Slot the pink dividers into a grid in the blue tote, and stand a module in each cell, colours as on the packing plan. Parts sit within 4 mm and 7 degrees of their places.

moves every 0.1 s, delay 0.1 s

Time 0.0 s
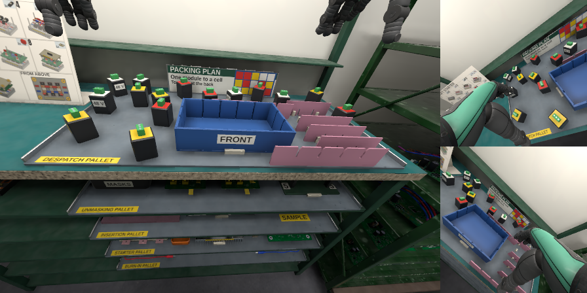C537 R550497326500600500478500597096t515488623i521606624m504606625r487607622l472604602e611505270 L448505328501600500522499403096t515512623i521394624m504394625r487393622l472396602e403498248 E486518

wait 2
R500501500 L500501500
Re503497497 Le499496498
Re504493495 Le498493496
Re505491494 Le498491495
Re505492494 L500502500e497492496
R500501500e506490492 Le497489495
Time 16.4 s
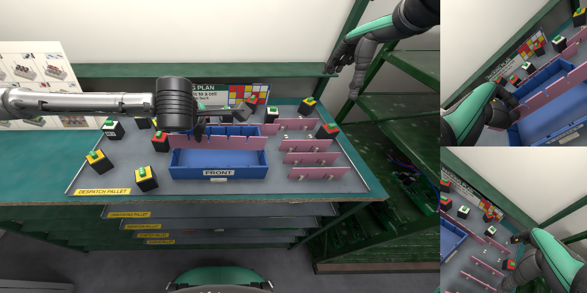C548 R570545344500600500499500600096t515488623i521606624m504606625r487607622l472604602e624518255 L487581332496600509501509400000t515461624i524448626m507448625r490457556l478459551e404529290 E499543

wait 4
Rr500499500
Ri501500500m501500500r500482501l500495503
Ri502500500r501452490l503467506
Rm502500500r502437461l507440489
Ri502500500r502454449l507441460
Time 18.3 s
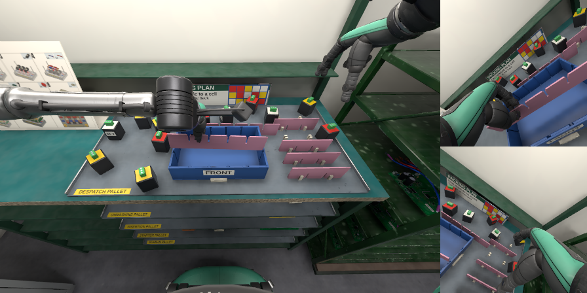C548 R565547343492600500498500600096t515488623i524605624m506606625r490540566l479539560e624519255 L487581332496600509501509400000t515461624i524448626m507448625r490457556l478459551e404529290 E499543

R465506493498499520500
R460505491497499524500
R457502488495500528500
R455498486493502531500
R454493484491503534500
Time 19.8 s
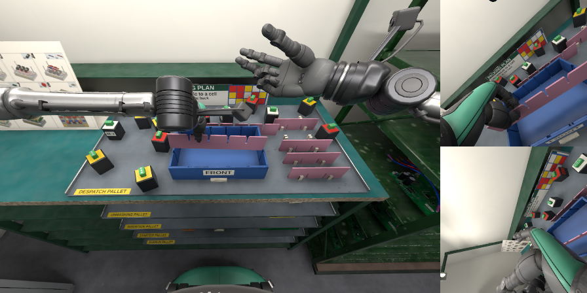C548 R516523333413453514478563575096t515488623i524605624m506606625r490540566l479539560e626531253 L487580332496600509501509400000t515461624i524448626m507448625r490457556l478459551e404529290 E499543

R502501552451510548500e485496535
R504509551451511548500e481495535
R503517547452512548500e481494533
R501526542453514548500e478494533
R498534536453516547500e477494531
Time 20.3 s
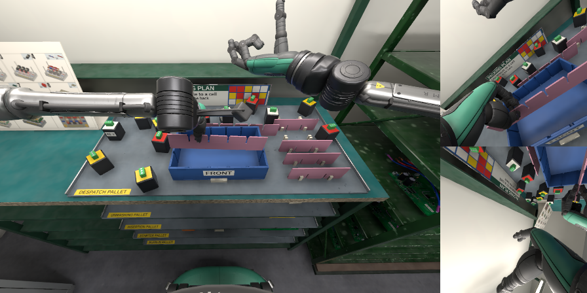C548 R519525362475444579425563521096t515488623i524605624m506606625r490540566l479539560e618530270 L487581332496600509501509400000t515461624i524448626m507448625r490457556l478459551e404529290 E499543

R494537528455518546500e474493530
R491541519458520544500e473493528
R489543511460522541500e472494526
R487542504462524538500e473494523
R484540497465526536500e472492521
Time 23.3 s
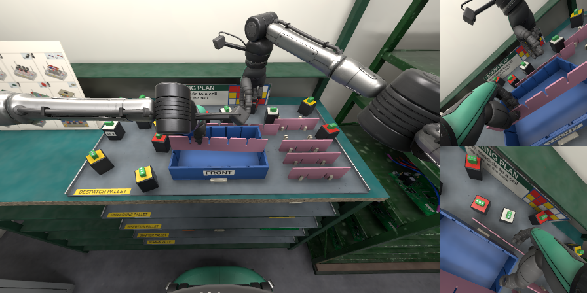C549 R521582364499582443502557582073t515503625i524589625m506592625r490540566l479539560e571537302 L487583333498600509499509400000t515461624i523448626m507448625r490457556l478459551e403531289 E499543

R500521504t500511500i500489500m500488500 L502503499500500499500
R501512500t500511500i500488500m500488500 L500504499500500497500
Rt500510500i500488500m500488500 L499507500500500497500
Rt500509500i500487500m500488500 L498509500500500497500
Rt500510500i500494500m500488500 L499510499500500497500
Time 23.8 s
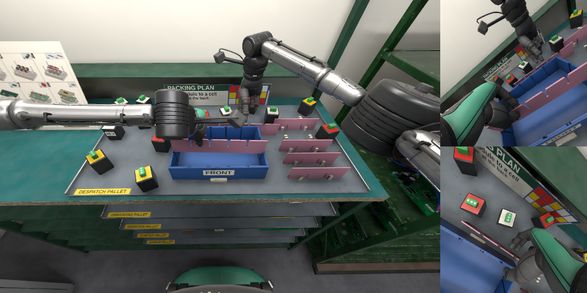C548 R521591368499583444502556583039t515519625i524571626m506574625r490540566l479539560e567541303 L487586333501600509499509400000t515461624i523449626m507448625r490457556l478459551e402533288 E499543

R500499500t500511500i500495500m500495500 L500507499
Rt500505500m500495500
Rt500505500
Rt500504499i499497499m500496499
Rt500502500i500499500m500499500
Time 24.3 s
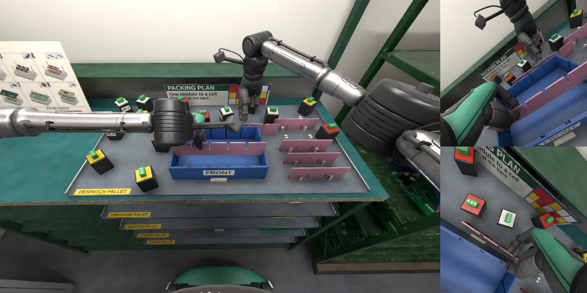C548 R521590368499583444502556583017t515530625i524562626m506562626r490540566l479539560e568541303 L487589333504600509500509400000t515461624i523449626m507448625r490457556l478459551e401535288 E499543

hold
R499503501 L500504500
R496508502500499500500 L500513500
R495512502 L500519500
R497512501 L501521500e502507501
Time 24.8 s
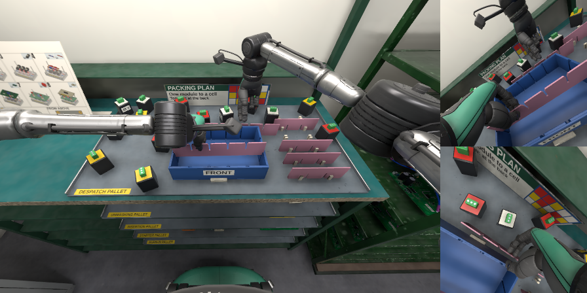C548 R520592368499583444502556583014t515532625i524561626m506561625r490540566l479539560e566541303 L487591333503600509500509400000t515461624i523449626m507448625r490457556l478459551e401536288 E499543

R500511500 L501519499500499500500e503505502
R501511500 L501515499
R500511500 L500509500
R499510500
R499507499 L499501499
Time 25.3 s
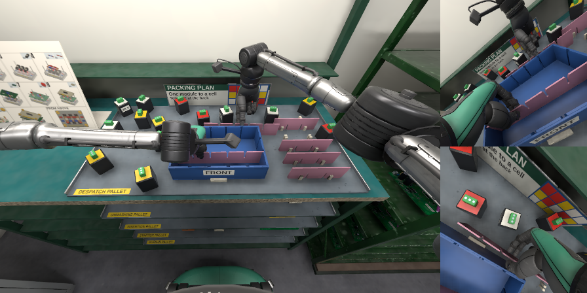C549 R519598369499583444501556583014t515532625i524561626m506561626r490540566l479539560e564544303 L487600332504600509501509400000t515461624i523449626m507448625r490457556l478459551e402539288 E499543

hold
hold
L500501500
R500500500t500506500i500494500m500495500
hold
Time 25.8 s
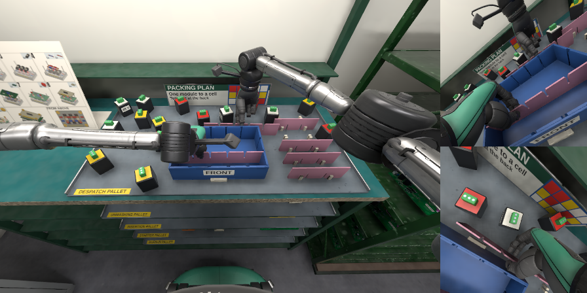C548 R519600368499583444501556583014t515532625i524561626m506561626r490540566l479539560e564545302 L487600332504600509501509400000t515461624i523449626m507448625r490457556l478459551e402539288 E499543

Rt500506500i500493500m500494500
Rt500504500m500494500
Rt500500499i500499499m500494499
Rt500505499i499497499m500498499
Rt501512496i498494498m500498498r500501498l500500498
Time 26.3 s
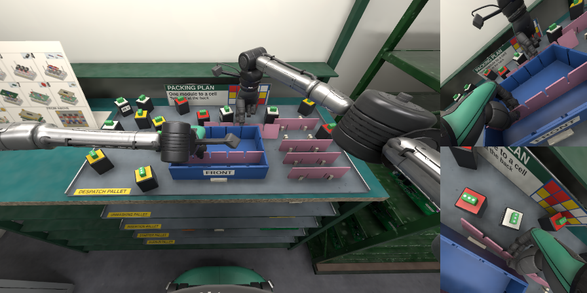C548 R519600368499583444501556583002t515537625i524554626m506553626r490540566l479539560e565545302 L487600332504600509501509400000t515461624i523449626m507448625r490457556l478459551e402539288 E499543

Rt502518494i498491497m500496497r500500497
Rt502518493i498490496m500493496r500500497l501500497
Ri498489496m499492496r500500497
Rr500500497l501501497
Rt501516494r500500497
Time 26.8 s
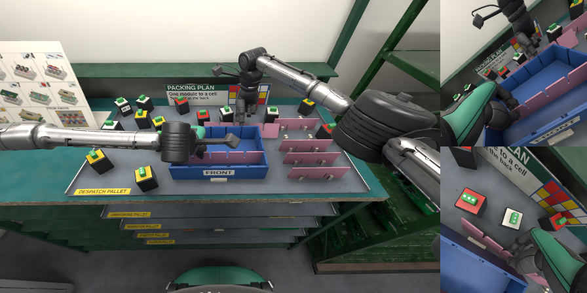C548 R519600368499583444501556583000t516540624i524554626m506553625r490540562l479539557e565545302 L487600332504600509501509400000t515461624i523449626m507448625r490457556l478459551e402539288 E499543

Rr500500497l500500498
Rm500493497r500500497l500500498
R500496500
R500490500m500494497r500501498l500501498
R500485500501500500500
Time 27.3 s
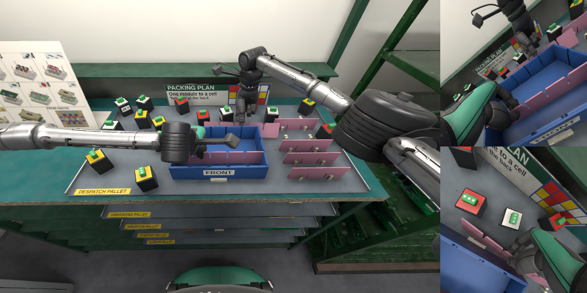C548 R519599369499583444501556583000t516540624i524553626m506553625r490540559l479540553e565544302 L487600332504600509501509400000t515461624i523449626m507448625r490457556l478459551e402539288 E499543

R500483499503500500500
R500482499506500500500m499493496r500501499l500501499
R501483499509500500500e522493497
R500485498511500500500
R500487497512500500500r499501499l500500499
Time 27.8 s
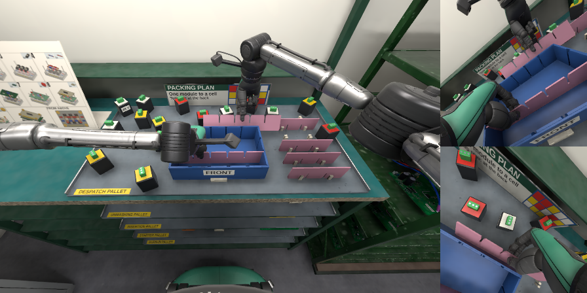C548 R520591368499588453501547588000t515540624i524553626m506554625r490541557l478542552e571542302 L487600332504600509501509400000t515461624i523449626m507448625r490457556l478459551e402539288 E499543

R500488498513500500500
R500488498513500500500
R500489497513500500500
R500489497513500500500
R500490498512500500500
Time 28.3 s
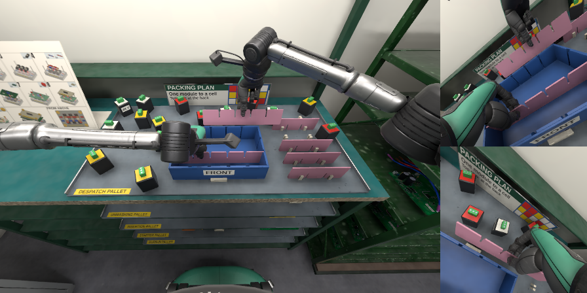C548 R519585368499596473501527596000t515540624i524553626m506554625r490542556l478542551e582540299 L487600332504600509501509400000t515461624i523449626m507448625r490457556l478459551e402539288 E499543

R499490498512500500500
R500492498510500499500
hold
hold
hold
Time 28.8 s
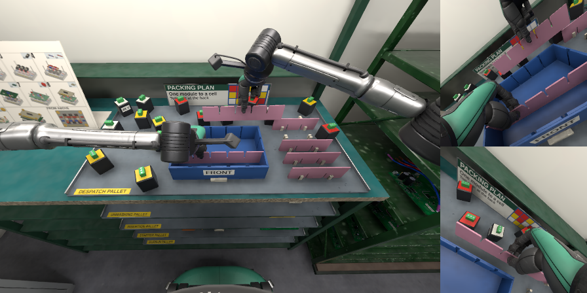C548 R519581368500600491502509600000t515540624i524553626m506554625r490542556l478542551e588540296 L487600332504600509501509400000t515461624i523449626m507448625r490457556l478459551e402539288 E499543

hold
hold
Rt502514495m500494497r500501499 L500500500t501492497i499505498m499504498
Rt502512496i498492497m500495498 Lt500499500i500501500m500501500
Rt502511496m500496498 L500499500t500501500i500499500m500499500
Rt502510497i498493497 L500498500t500501500i500498500m500498500
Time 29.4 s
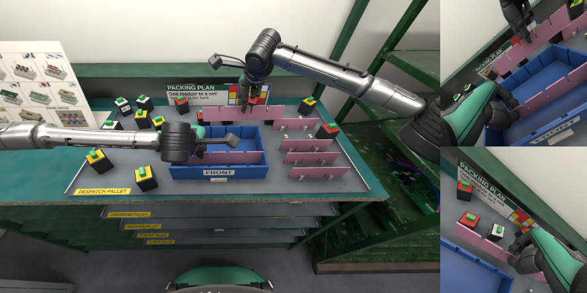C548 R519581368500600491502509600000t515540624i524552626m506554625r490543556l478542551e588540296 L487600332504600509501509400000t515462624i524448626m506448625r490457556l478459551e402539288 E499543

Rt502509497 L500494499t500502500i500495501m500497500
L500487499t500499500i500501500m500501500
Rt502508497m500496498 L500479500t500504500i499495500m500495500r500501501l500500501
Ri498494498 L499472500t500510500i500490500m500489500r500502504
L495463500500502500500i500487500m500487500r500501503l501502505e494481495
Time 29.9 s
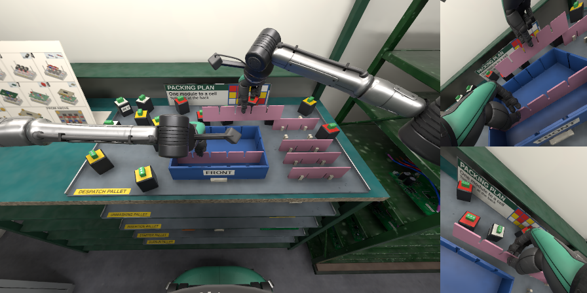C549 R519581368500600491502509600000t515539624i524552625m506554625r490543556l478542551e588540296 L487595332504600509501509400003t515464625i523446626m506446626r490457556l478459551e401537288 E499543

L489459501500505501500t500506500i501490499m500491500r500502506l500501503
L474467503498512501500i500496499r500501505l501503504
R499498499t502508498m500497499 L460481505497519501500r500500504l501502503
R497490498501500500500r500500501 L451490507497522502500r500500503
R494481495 L449494507497523502500l500500502
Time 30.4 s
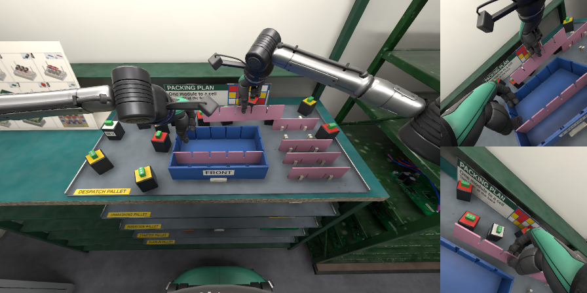C549 R519581368500600491502509600000t515539624i524552626m506554625r490543556l478542551e588540296 L477578334504600507484507401025t515473624i523433625m506433625r490460563l479462557e390530277 E499543

R484481484502500499500e497490502 L450496507496523502500r500500502
R473488471503501498500e492491504 L452496506497522502500r500500501
R466494464504501497500 L458495505498519502500l500499501
R464499463504501498500 L464496504498517502500
R468505468503501498500 L473498504498513502500
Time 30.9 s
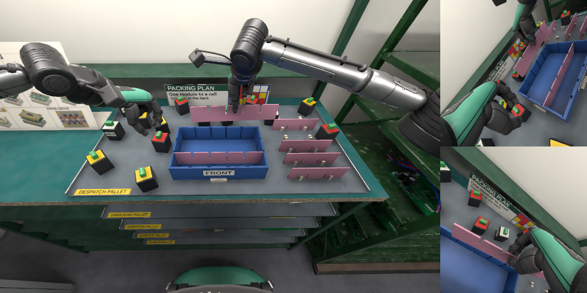C548 R509575357502600496503504600000t515539624i524552626m506555626r490543556l478542551e585537298 L452576337502600501448502414025t515473624i523433625m506433625r490459566l479462559e378530257 E499543

R475510475502501498500 L481499503499509502500
R486514484501501499500 L490499501500505501500
R494516492
R499510498
L501500500
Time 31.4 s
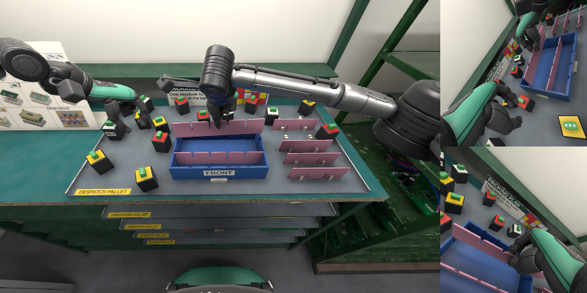C548 R499580346504600500505500600000t515539624i524552626m506555626r490543556l478542551e579540300 L443575338501600499436500423025t515473624i523433625m506433625r490459566l479461559e376531253 E499543

hold
hold
hold
R500500499503502499500
R500501499504504498500
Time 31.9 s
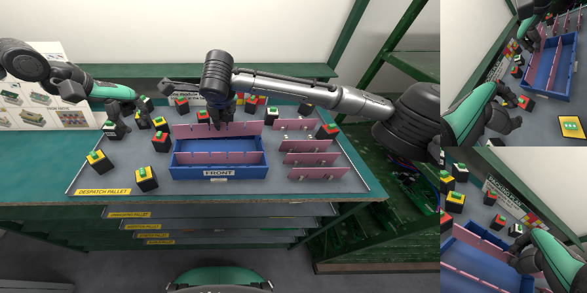C548 R499581346504600500505500600000t515539624i524552626m506555626r490543556l478542551e579540300 L443575338500600499437500423025t515473624i523433625m506433625r490459566l479461559e376531253 E499543

R500504499503503498500
R500506500501501498500
R499507500
R499505500e499498501
R499503500
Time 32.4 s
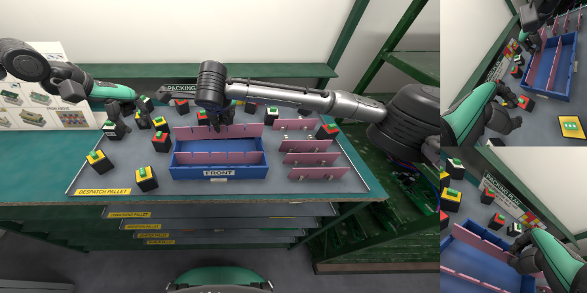C548 R498584346507600503508497600000t515539624i524552626m506555626r490543556l478542551e577541300 L443575338500600499437500423025t515473624i523433625m506433625r490459566l479461559e376531253 E499543

R499502500500500501500
R500503500500500502500
R501505499500500503500
R502508499500500503500
R502509500500500503500
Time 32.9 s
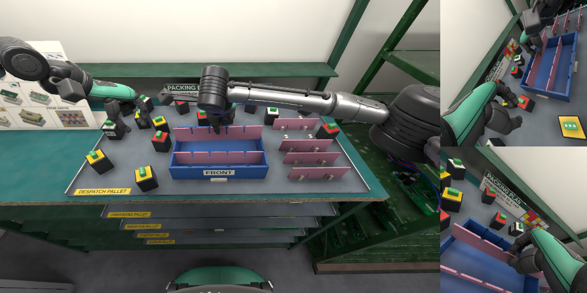C548 R498586346504600503508497600000t515539624i524552626m506555626r490543556l478542551e578541300 L443575338500600499437500423025t515473624i523433625m506433625r490459566l479461559e376531253 E499543

R501507500
hold
hold
hold
R500508500
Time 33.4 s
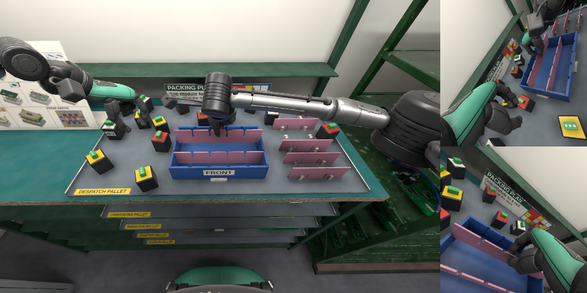C548 R499588346502600503508497600000t515539624i524552626m506555626r490543556l478542551e580543299 L443575338500600499437500423025t515473624i523433625m506433625r490459566l479461559e376531253 E499543

R500516500
R501521500500500501500
R501519500
R501516500
R500511500t502507498i499495498m500496498l501500501
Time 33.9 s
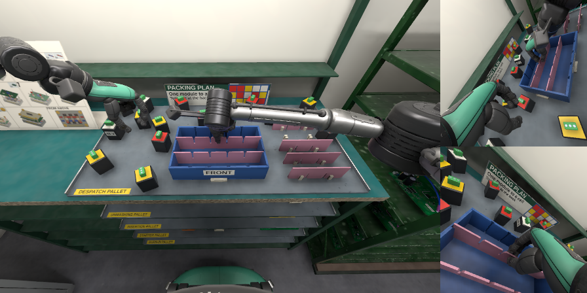C549 R499596346501600503508497600000t515539624i524552626m506554626r490543556l478542551e580547298 L443575338500600499437500423025t515473624i523433625m506433625r490459566l479461559e376531253 E499543

R500507500
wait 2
R500501500t501504499i499498499m500498499
R500500500t499500500i499500500m499500500
Rt500499500i500501500m500501500
R500498499t500498500i500502500m500502500
R500493499t501498500i500502500m500503500
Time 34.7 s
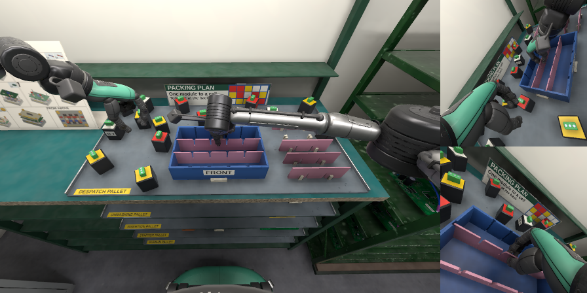C548 R499598346501600503508497600001t514538625i523553626m506555626r490543557l479542551e580548298 L443575338500600499437500423025t515473624i523433625m506433625r490459566l479461559e376531253 E499543

R500485500t500501500i500499500m500500499e500490502
R500474500t500496500i500506500m500505500r500499502l500499501
R501465500t500492500i500511500m500508500r500500503l500500503
R508458497499500500500r500498506l500499503
R518458494i500506500r500499504l501497504
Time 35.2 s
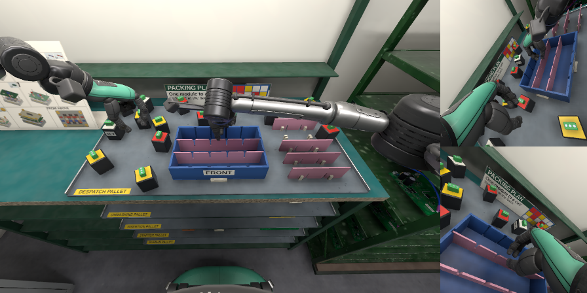C548 R499589346501600503508497600010t515534625i523558625m507560625r490542558l478541553e580543299 L443575338500600499437500423025t515473624i523433625m506433625r490459566l479461559e376531253 E499543

R534472488498499500500r500500503l501498504e532487488
R547488483496498501500r500500502e545493478
R553498481496498501500r500500502l500500502e550498470
R555500480496498500500r500500502l500500502e549498465
R554501480496498500500r500500502
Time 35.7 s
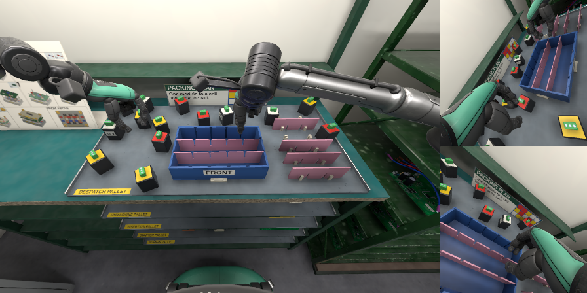C548 R517577340500600499506501600021t515529625i523564626m506565625r490541564l479539558e598538291 L443575338500600499437500423025t515473624i523433625m506433625r490459566l479461559e376531253 E499543

R553501480495498500500r500499501
R553499481496498500500r500499501
R554500480496498500500
R554500480496497501500
R553500481496497501500
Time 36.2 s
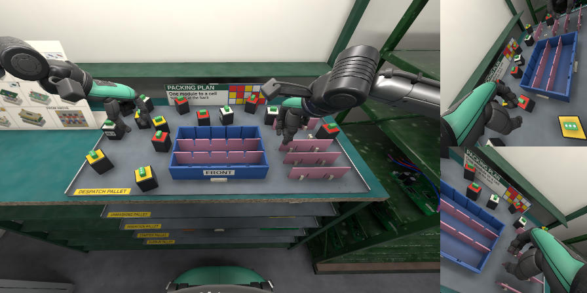C549 R546577329500600493502507600021t515529625i523564626m506565625r490540566l479539559e620537266 L443575338500600499437500423025t515473624i523433625m506433625r490459566l479461559e376531253 E499543

R553502481496498500500
R550505482496499500500
R537517486497499500500
R522528492
R510529497
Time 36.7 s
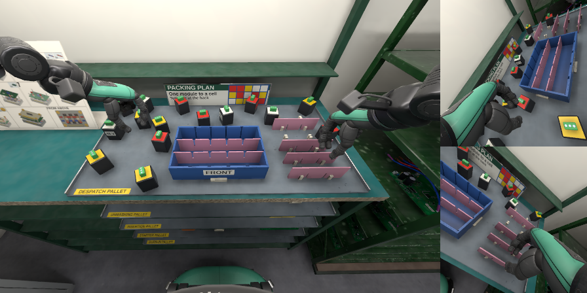C548 R571580320499599487499513599021t515529625i523564626m506565625r490540566l479539559e629532238 L443575338500600499437500423025t515473624i523433625m506433625r490459566l479461559e376531254 E499543

R503522499
R500512500
hold
hold
hold
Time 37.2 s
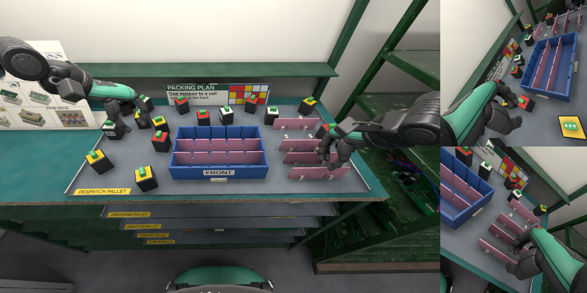C549 R573590319500599486498514599021t515529625i523564626m506565625r490540566l479539559e630532235 L443575338500600499437500423025t515473624i523433625m506433625r490459566l479461559e376531253 E499543

R500500500
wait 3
R499507501
R499514502499499499500
R499518502
R499517501t500504500i500497500m500497500
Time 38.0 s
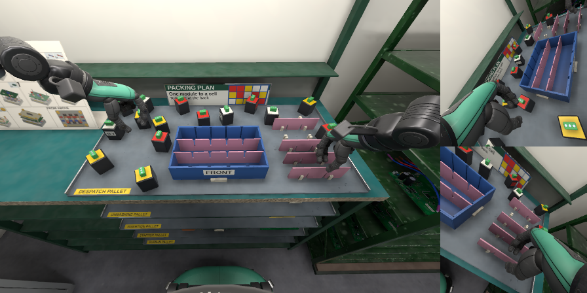C548 R573593319500599486498514599021t515529625i523564626m506565625r490540566l479539559e629533237 L443575338500600499437500423025t515473624i523433625m506433625r490459566l479461559e376531253 E499543

R500515500t500507500i500495500m500495500
R500512500i500495500m500495500
R500506500t500506500i500494500m500495500
Rt500506500i500494500m500495500
Rt500506500i500494500m500495500
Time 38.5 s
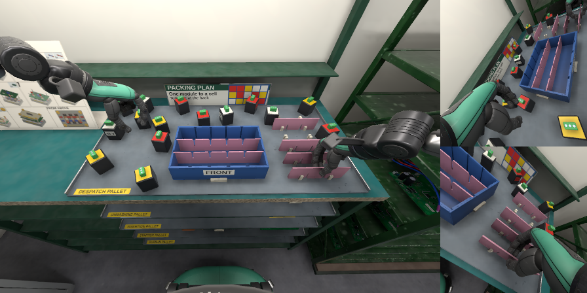C548 R573600320501599485498515599009t515535625i523559626m506559625r490540566l479539559e629534238 L443575338500600499437500423025t515473624i523433625m506433625r490459566l479461559e376531253 E499543

Rt500506500i500494500m500494500
Rt500502500i500497500m500494500
Rt500506498i499497499m500498499
Rt501511496i499496498m499498498r500500498l500501498
Rt501516494i499495497m499497497r500500497l501500497
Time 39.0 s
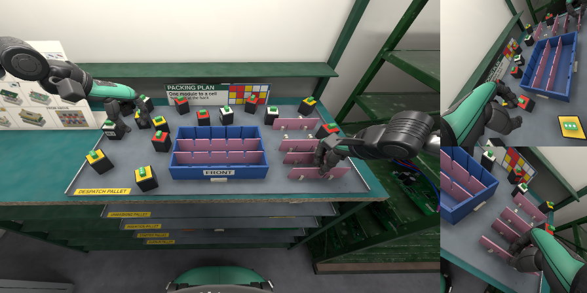C549 R573599320501599486498514599000t515538626i524554626m507553626r490540566l479539559e629534238 L443575338500600499437500423025t515473624i523433625m506433625r490459566l479461559e376531253 E499543

R500496500t501514495i499494497l501501497
R500490500t501512495i498493497m500495497r500500497l501501497
R500484500t501511496r500500497
R500482500l500500498
R500488500r500500497l500500498
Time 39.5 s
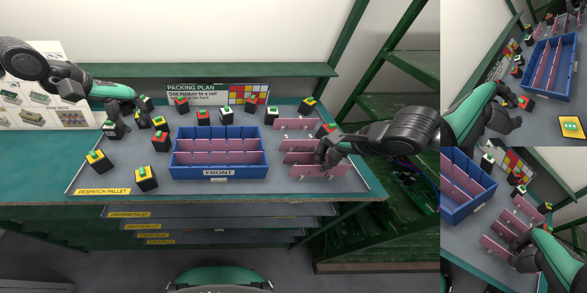C549 R573596320501599486498514599000t515541624i524555626m506555625r490540562l479540555e629533238 L443575338500600499437500423025t515473624i523433625m506433625r490459566l479461559e376531253 E499543

hold
Rr500501497l500501498
hold
R500498500
R500489499t501510497i499494498m499496498r500501498l500501499
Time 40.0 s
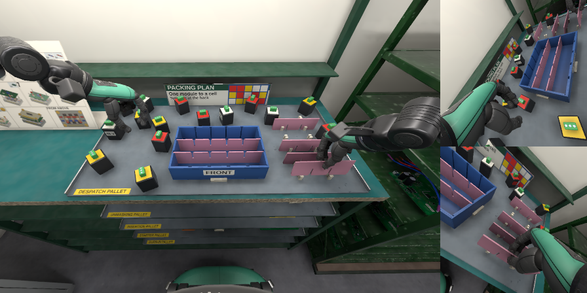C549 R573593320501599485498515599000t515541624i523554626m507555625r490541558l479541552e629533237 L443575338500600499437500423025t515473624i523433625m506433625r490459566l479461559e376531253 E499543

R500478500t501509497
R498465501500499500500t501508497i499495498
R493457502500496500500r499501500
R479461505501489500500m500497498
R465471508502481500500t501507498
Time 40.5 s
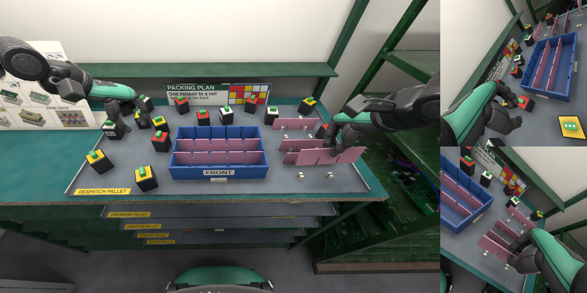C548 R571578320501599486494514599000t515541624i523554625m506555625r490542556l478542551e629532238 L443575338500600499437500423025t515473624i523433625m506433625r490459566l479461559e376531253 E499543

R454485511502475500500m500497499l500500501e493502538
R449494512503472500500r500500501e490502540
R448499512503471500500i499496499e487505541
R448501511503471501500e483508541
R448500512503471501500l501499500e480507541
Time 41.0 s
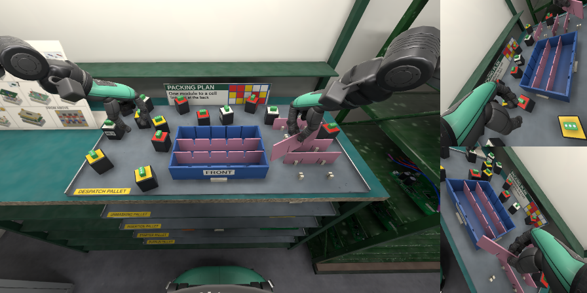C549 R546572326507599493449510586000t515541624i523555626m506555625r490542557l478542552e625533256 L443575338500600499437500423025t515473624i523433625m506433625r490459566l479461559e376531253 E499543

R448500511503471502500e477507540
R448501511503471502500e474507539
R449500512503471502500e472507537
R449499512503471503500e468507536
R449500512503471503500e465507534
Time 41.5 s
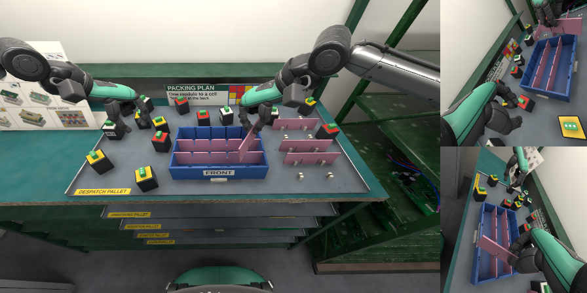C548 R519572332507600502412505548000t515541624i523554626m506555625r490542558l478541552e612537278 L443575338500600499437500423025t515473624i523433625m506433625r490459566l479461559e376531253 E499543

R450501511503472503500
R453502511502473503500
R462509509501478503500
R472516506501484502500
R485519503501491501500
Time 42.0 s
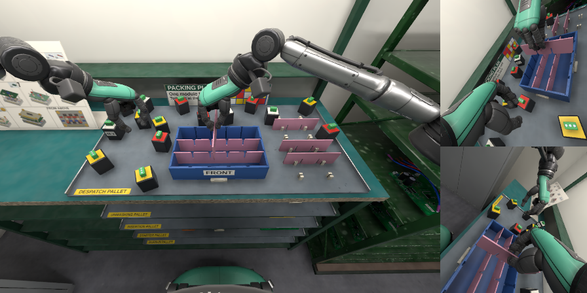C549 R496575338500600506400500504000t515541624i523554626m506555625r490542558l478541552e592541294 L443575338500600499437500423025t515473624i523433625m506433625r490459566l479461559e377531253 E499543

R495517501
R500510500501500501500
hold
hold
R500500500
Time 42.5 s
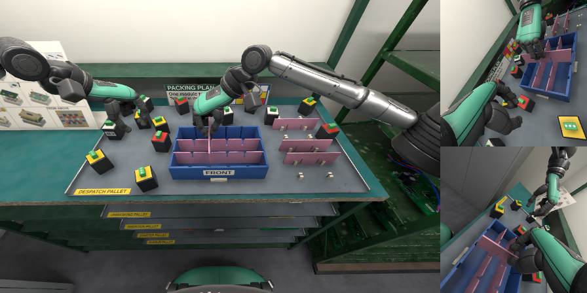C548 R493580338499600507400499499000t515541624i523554626m506555625r490542558l478541552e588545295 L443575338500600499437500423025t515473624i523433625m506433625r490459566l479461559e376531253 E499543

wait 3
R500500500501501501500
R500502500501502502500
R500505499501502502500
R500507499
R500508499
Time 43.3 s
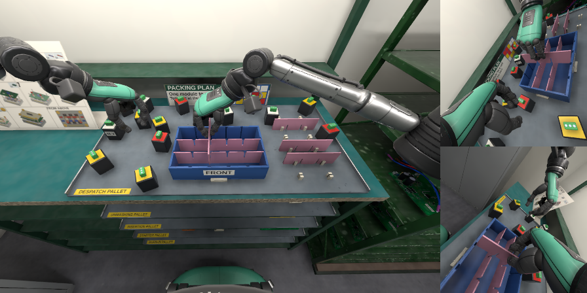C548 R493581339497600509400497501000t515541624i523554626m506555625r490542558l478541552e590546294 L443575338500600499437500423025t515473624i523433625m506433625r490459566l479461559e376531253 E499543

R500507499501500500500
R500505499
R501503499499500500500
R500503500497500500500
R500504501495500500500
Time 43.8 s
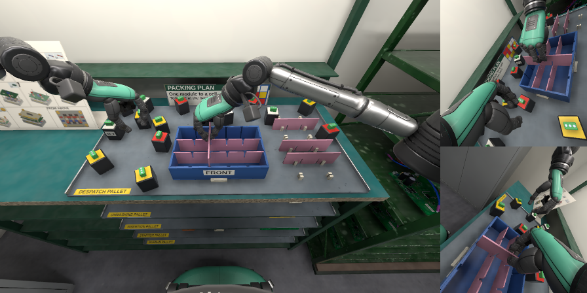C548 R493585338497600509400497501000t515541624i523554626m506555625r490542558l478541552e590548294 L443575338500600499437500423025t515473624i523433625m506433625r490459566l479461559e376531253 E499543

R500506502495500500500
R500507502496500500500
R500505501
hold
hold
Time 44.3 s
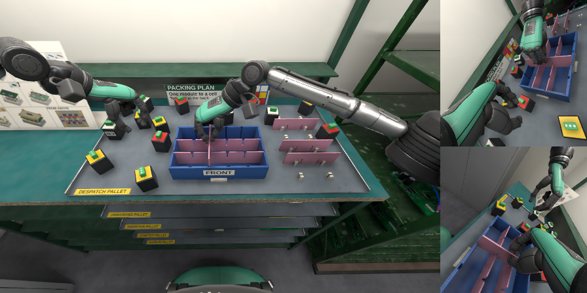C549 R493588339497600502400497502000t515541624i523554626m506555625r490542558l478541552e588549294 L443575338500600499437500423025t515473624i523433625m506433625r490459566l479461559e376531253 E499543

hold
R500508500e500500500
R500517500e500503499
R500521501
R500520501499500500500
R500516500
